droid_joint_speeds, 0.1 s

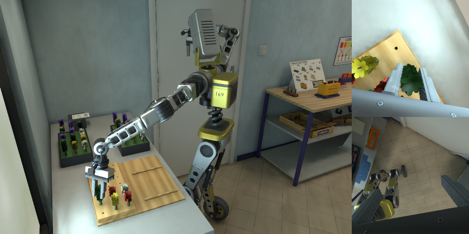R joints 10 129 17 104 -45 103 -158, 297 -358 475, 0 0 -100, 0 -100 0, 110. L joints 83 94 -115 53 97 -56 57, 214 776 87, -2 26 -97, 100 10 0, 28. Torso joints 458. Base. Camera -467 1410 839, 41 -81 -41, -89 -45 0

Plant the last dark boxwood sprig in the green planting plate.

[0.02, -0.01, -0.01, 0.01, -0.01, 0.01, 0.00, 0.00, 0.23, 0.30, 0.61, 0.34, -0.67, -0.59, 0.14, 0.83, 0.000, 0.000, 0.000, 0.00]
